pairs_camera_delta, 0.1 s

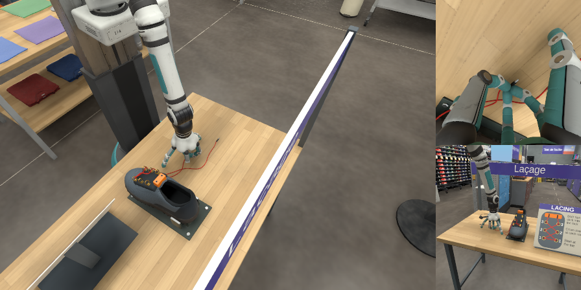R -126 45 1011, -1 60 80, 72 56 -42, 1, tips 0 -7 134, 97 -32 140, 6 8 136, -6 5 134, -98 -32 140. Base. Camera 849, 0 -61 -80

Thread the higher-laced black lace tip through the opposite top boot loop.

position x=+2 y=+1 z=+6 rotation rx=+0.0 ry=+0.0 rz=-0.1 grip=-1 thumb thumb_x=+0 thumb_y=+4 thumb_z=-4 index index_x=+0 index_y=+0 index_z=+0 middle middle_x=-5 middle_y=-6 middle_z=-5 ring ring_x=+4 ring_y=-2 ring_z=-3 little little_x=+0 little_y=+0 little_z=+0 | base forward=+0 left=+0 turn_left=+0.0
